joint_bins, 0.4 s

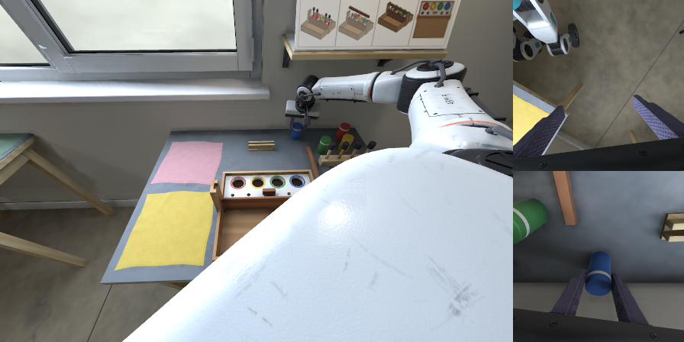R joints 83 74 -104 73 -109 56 -119, 502 -648 58, 26 -33 -91, 79 62 0, 46. L joints -9 110 21 121 112 -89 36, 341 371 262, 0 0 -100, 0 100 0, 128. Torso joints 346. Base. Head -42 50. Camera 127 -51 550, 48 -43 -77, -67 -74 0

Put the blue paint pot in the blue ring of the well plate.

128 128 128 128 128 128 128 72 128 128 128 128 128 128 128 255 128 128 128 128 128 128
